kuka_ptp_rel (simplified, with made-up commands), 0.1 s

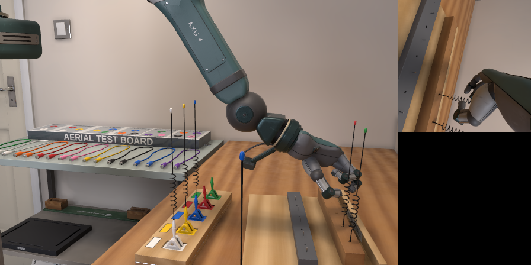R joints 79 84 64 -28 -59, 186 -734 98, -40 -63 -67, 82 -58 5, 11, tips 18 28 106, 18 65 108, 6 43 74. Torso joints 865. Base. Camera -522 -756 342, 90 40 -19, 40 -92 -1

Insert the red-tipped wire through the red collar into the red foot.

GRIP(7.5)
SET_thumb({thumb_x -0.3, thumb_y 1.0, thumb_z 0.1})
SET_index({index_x 0.8, index_y -1.8, index_z 0.0})
